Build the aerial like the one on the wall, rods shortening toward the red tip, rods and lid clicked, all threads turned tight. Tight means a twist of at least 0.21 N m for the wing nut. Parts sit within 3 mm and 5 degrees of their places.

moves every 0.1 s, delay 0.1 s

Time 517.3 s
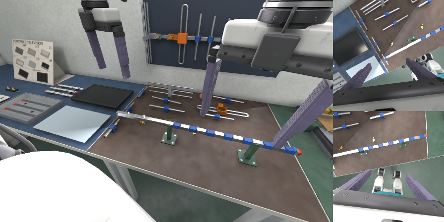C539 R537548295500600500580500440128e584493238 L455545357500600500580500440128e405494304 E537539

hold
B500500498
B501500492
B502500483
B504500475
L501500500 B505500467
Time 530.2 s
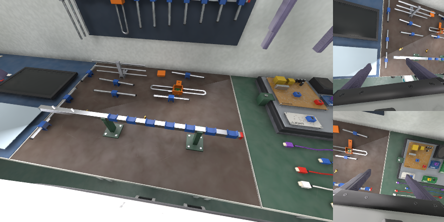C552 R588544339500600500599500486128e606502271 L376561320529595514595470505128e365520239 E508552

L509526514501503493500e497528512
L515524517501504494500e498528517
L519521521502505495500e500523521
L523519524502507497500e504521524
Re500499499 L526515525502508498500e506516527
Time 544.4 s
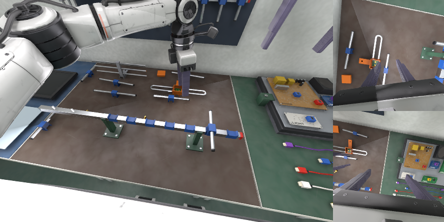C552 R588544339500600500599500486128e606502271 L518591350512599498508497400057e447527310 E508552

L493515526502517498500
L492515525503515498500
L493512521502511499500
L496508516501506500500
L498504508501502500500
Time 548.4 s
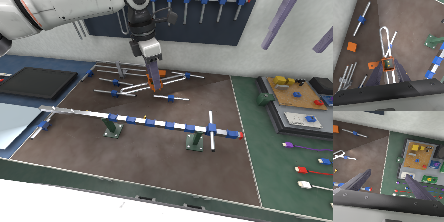C552 R588544339500600500599500486128e606502271 L487581345510599505546500411043e415519305 E508552

L468494478499482501500
L468494478499482501500
L468494478499481501500e470494481
L469493478500481500500
L469493478500482500500
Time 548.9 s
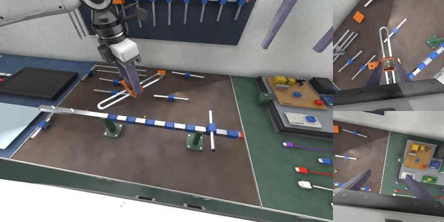C552 R588543339500600500599500486128e606502271 L468576332507599509576501436043e397516295 E508552

L468494478500482500500
L468494478500481500500
L469493478500481500500
L469493478500481500500
L469494479500482500500
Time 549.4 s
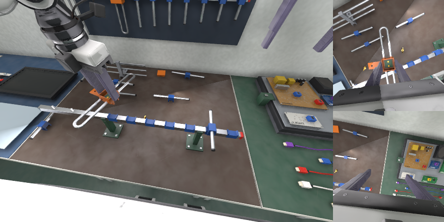C552 R588543339500600500599500486128e606502271 L452573321504599512593501464043e382518281 E508552

L470497479501484499500
L473502481501486499500
L482508488500491500500
L492512495
L498509498
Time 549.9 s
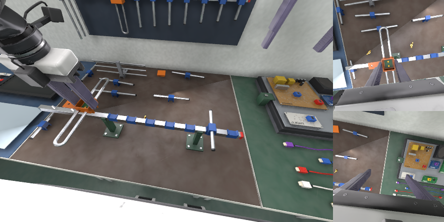C552 R588543339500600500599500486128e606502271 L440575312502599514599500484043e373523269 E508552

L500503500500500500500
hold
hold
L499503500
L499505500500500501500
L500506500
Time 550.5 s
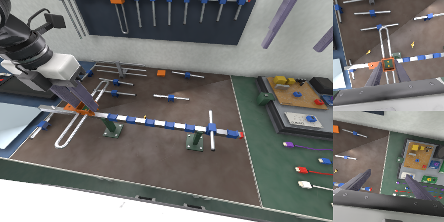C552 R588543339500600500599500486128e606502271 L440577312502599514599500484043e373524269 E508552

L500506500
L500506500e498500498
L500507500e499498498
L500506500
L500505500
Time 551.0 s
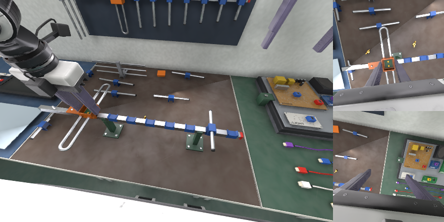C552 R588543339500600500599500486128e606502271 L440581312502599514599501484043e373524268 E508552

hold
hold
hold
L500502500500500500513
hold
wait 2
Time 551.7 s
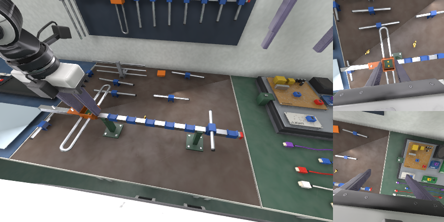C552 R588543339500600500599500486128e606502271 L440582312502599514599500484056e373524268 E508552

hold
hold
L500500500
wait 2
L500490500
L502480501
L512477503498502501500
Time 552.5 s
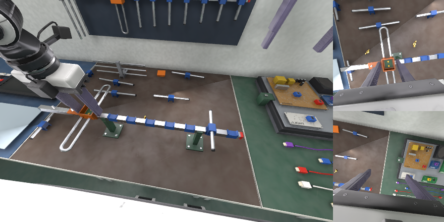C552 R588543339500600500599500486128e606502271 L440579313502599514599500484056e373523269 E508552

L524480506497504502463
L536491509495506502500
L543502511494507502500
L546508511493508502500
L545512511494508502500e544491536
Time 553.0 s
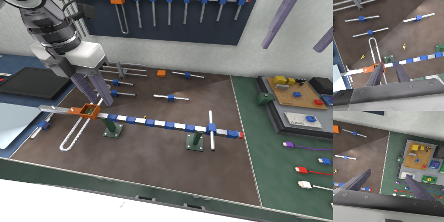C552 R588543339500600500599500486128e606502271 L457574317499600505597502474020e391515289 E508552

L542519510494508502500e542496531
L537526509493509502500
L528535507493509501500
L518540505494508501500
L509538503496506500500
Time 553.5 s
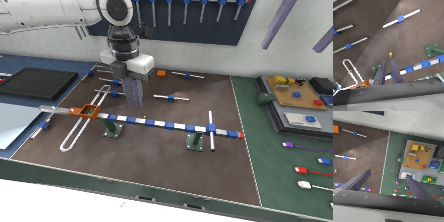C552 R588544339500600500599500486128e606502271 L477588321494599491591502459019e411519303 E508552

L503532502497505500500
L501524500
L500516500
L500508500500500500500
hold
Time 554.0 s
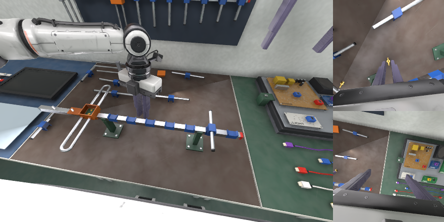C552 R588544339500600500599500486128e606502271 L478602322493599487588500453019e413526305 E508552

L500500500
hold
L500501500
L499505499e498499499
L499508498e498499499
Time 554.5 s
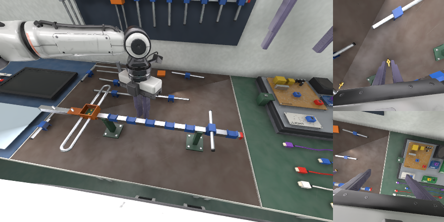C552 R588544339500600500599500486128e606502271 L479603322493599488588500453019e413526305 E508552

L499508499500500499500
L500507500
L500504499
hold
L500500500
